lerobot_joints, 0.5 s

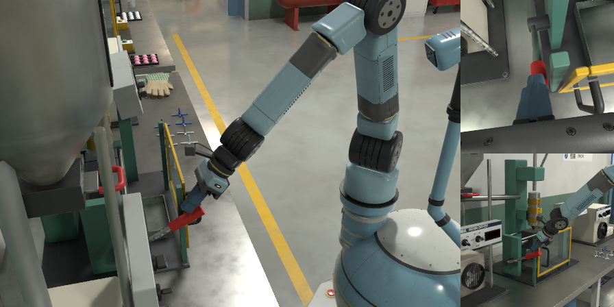R joints -89 15 -27 120 -33 10 -129, 473 562 1023, 45 45 -77, 71 -71 0, 0. Camera -134 1352 1779, 44 -73 -52, -86 -51 -1
{"j1.pos": -88.7, "j2.pos": 15.3, "j3.pos": -26.9, "j4.pos": 120.2, "j5.pos": -33.2, "j6.pos": 10.3, "j7.pos": -129.4, "grip.pos": 0}

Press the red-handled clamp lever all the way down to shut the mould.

{"j1.pos": -93.6, "j2.pos": 17.1, "j3.pos": -32.2, "j4.pos": 123.3, "j5.pos": -36.3, "j6.pos": 6.5, "j7.pos": -124.8, "grip.pos": 2}
